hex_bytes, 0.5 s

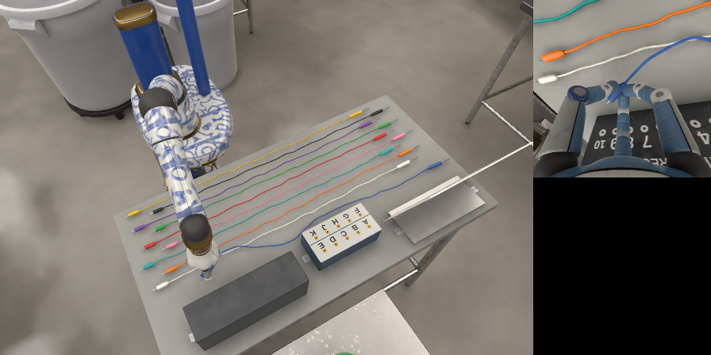R -215 1079 410, -5 100 -3, 96 3 -29, 5, tips 0 -14 146, 6 6 143, -6 6 143. Base. Camera 2007, -3 83 56, 100 4 0

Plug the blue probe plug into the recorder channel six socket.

8E99407C97386FB1D5E8880080080080E7FE80D7F37F280D800800800
